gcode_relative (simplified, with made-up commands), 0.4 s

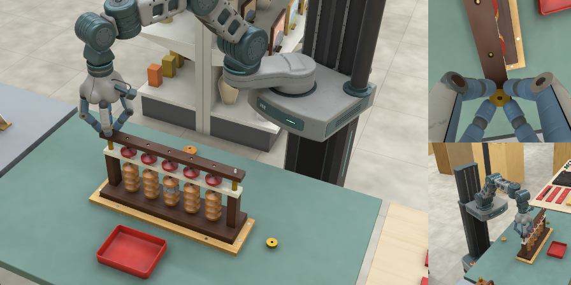R 664 -120 225, 0 0 -100, 79 -61 0, 21, tips 0 -20 156, 20 0 157, 0 20 158, -20 0 157. Base. Camera 1262 829 1044, -56 -54 -62, -70 71 1

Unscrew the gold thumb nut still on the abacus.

G91 G1 X0.0 Y0.0 Z0.0 A-0.1 B-0.2 C50.9 S6.0
